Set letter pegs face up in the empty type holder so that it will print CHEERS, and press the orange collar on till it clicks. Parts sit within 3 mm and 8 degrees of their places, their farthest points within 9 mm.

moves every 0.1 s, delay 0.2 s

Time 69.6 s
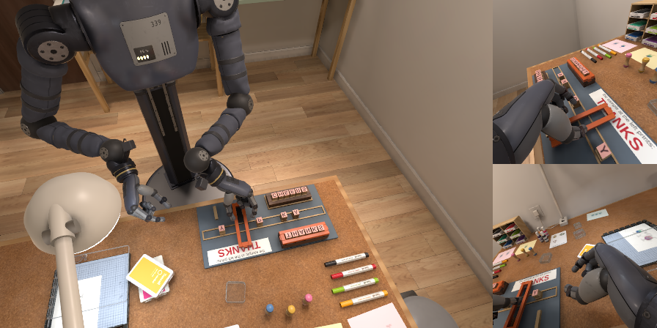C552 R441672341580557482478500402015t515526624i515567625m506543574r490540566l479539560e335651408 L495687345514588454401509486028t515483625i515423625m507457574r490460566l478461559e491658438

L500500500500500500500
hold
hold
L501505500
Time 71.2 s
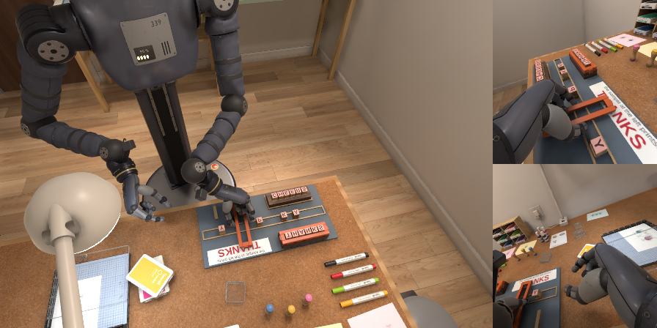C552 R441672341580557482478500402015t515526624i515567625m506543574r490540566l479539560e335651408 L495696345516587454402509484022t516479625i515426625m507457574r490460566l478461559e489659439

Lt499483496i501513497
L500500500t500483496i502515496m500500497r500500497l501499497
L501497500m500500497r500500497
L502492501500501500500t499487497i501512497m500500497l501500498
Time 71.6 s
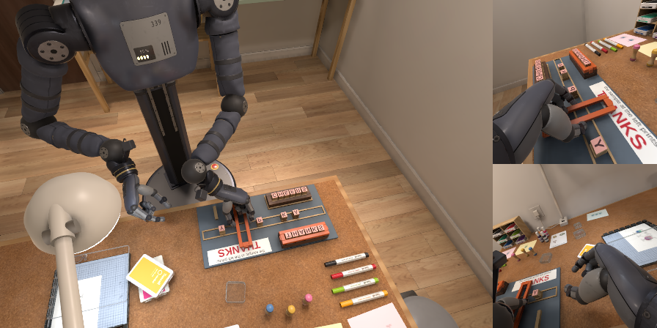C552 R441672341580557482478500402015t515526624i515567625m506543574r490540566l479539560e335651408 L495696345516588454402509484020t517477624i515428625m507457571r490460563l479461557e489659439

L507483504500507500500t499492499i501507499m500500497r500500497l500500498
L513478508500513500500i501506500m500500497l500500498e529500518
L521481512500520501500t497490498i501508499m500500497r500499497l500500498e543498529
L527486514500526502500t496487497i502510498m500500497r500499497l500499498e551494538
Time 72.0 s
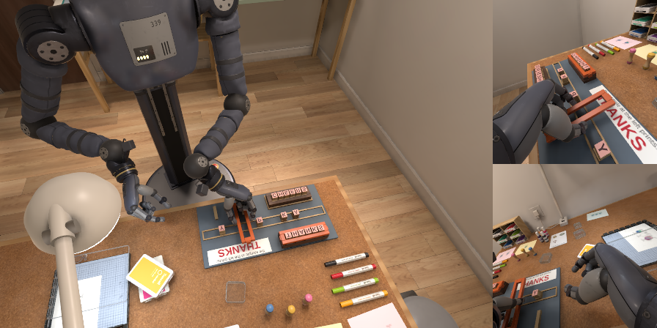C552 R440672341580557482478500402015t515526624i515567625m506543574r490540566l479539560e335651408 L498690346511588453401509493022t519478625i515427625m507456567r490460560l479460554e495659443

L530491516500528502500t493485497i503512498m500500497l500499498e555487543
L529495516499529502500t498486497i502512498m500499498r500499498e556480543
L528497515499529502500t500509502i499494502m500500507r500501506l500501505e554473540
L522498512500523501500i498491502
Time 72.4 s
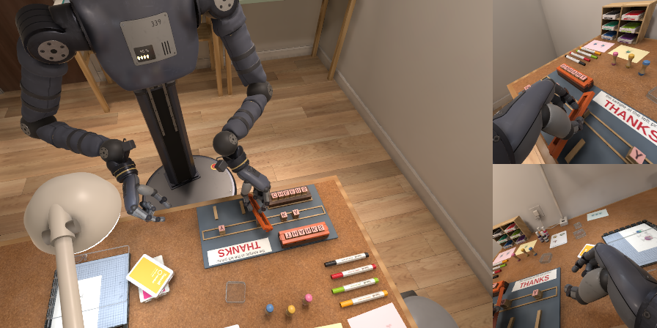C552 R441672341580557482478500402015t515526624i515567625m506543574r490540566l479539560e335651408 L509685353489587453406506533002t515464622i517439623m507456564r490459557l478459552e518654460

L511498506500512501500
Lr500501503
Lm500500502r500500502l501500502
Lt500497500i500501500m500500503r500499503l501501503
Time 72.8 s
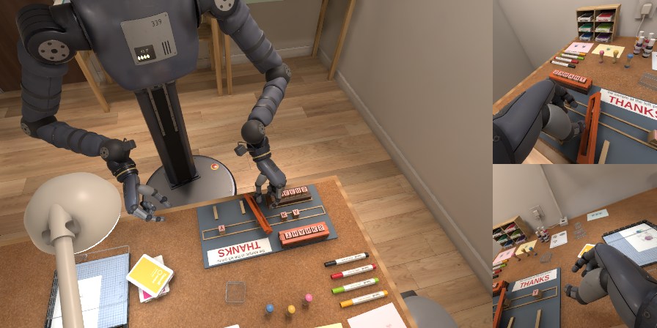C552 R441672341580558482478500402015t515526624i515567625m506543574r490540566l479539560e335651408 L514685356478587456415505553018t515476624i515431625m507456571r490460563l478460557e529647467

L500500500500499501500t500494500i500504500r500499502
L500500500501498501500t500495500
L499501500503493504500t500496500i500504500
L498502498505487507500t500499500i500501500
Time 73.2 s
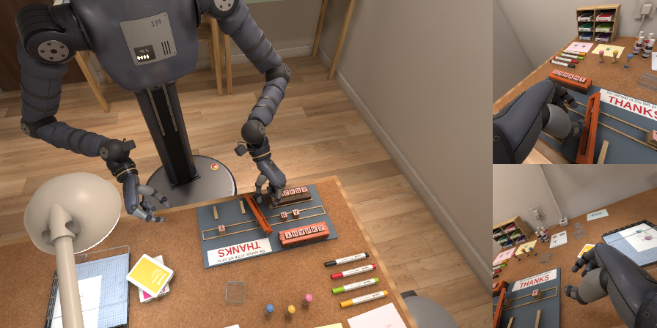C552 R441672341580558482478500402015t515526624i515567625m506543574r490540566l479539560e335651408 L514685356478587457414504551012t515472624i515433625m507457574r490460566l479461560e529647467

L497502498506483510500t500495499i501506499m500500499r500500499l500500499
L497502498507481512500t500501500i500501500m499500500r500500499
L496503498506480513500t500495499i500506499
L496503498505479514500t499501500i499499500m500500501r500500501e483508482
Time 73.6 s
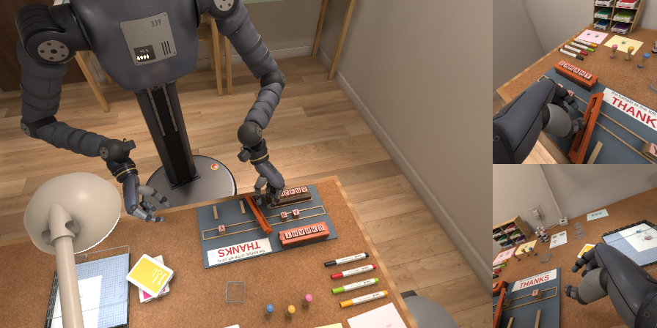C552 R441672341580557482478500402015t515526624i515567625m506543574r490540566l479539560e335651409 L513686355475587458405487529006t516468624i516437625m506457573r490460566l479461559e522651460

L497503498504479514500t500494499i500505499m500500499r500500499
L498503498503479514500t500501500i500499500m500500501r500500501
L497503499501480515500t501495499i501506499m500500499r500500499
L497503499500480515500t500504501i500497501m500500501r500500501l500500501
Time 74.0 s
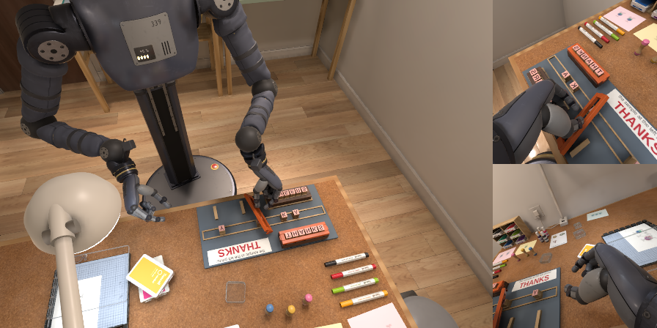C552 R441672341580557482478500402015t515526624i515567625m506543574r490540566l479539560e335651409 L512687354470584455406465497002t515466623i516440624m506457573r490460565l479461559e514655453

L497503500499481513500i499497501
L497503500499484511500i499496501
L498502499499489508500e493502498
L499501500499494505500
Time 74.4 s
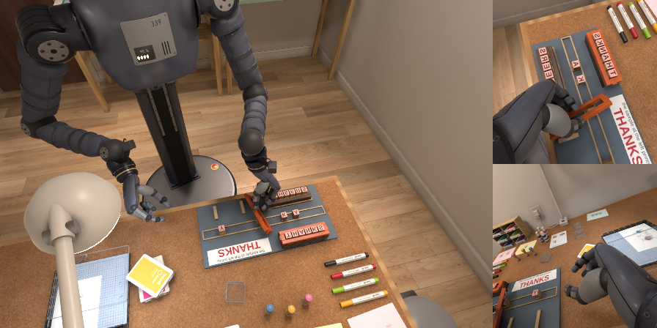C552 R441672341580557482478500402015t515526624i515567625m506543574r490540566l479539560e335651408 L510688354468577445420447473007t515469624i515438625m506457574r490460566l478461560e507658451

L500500500499497502500
L500500500
hold
hold
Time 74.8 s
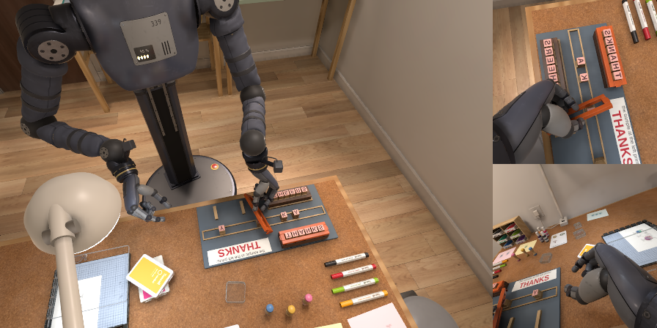C552 R441672341580557482478500402015t515526624i515567625m506543574r490540566l479539560e335651409 L510688353468575442424443468007t515469624i515438625m506457574r490460566l478461560e506658451

L498502500499500501500
L497503500499500503500
L496504499498500505500
L497504498497500505500
L497504498498500504500
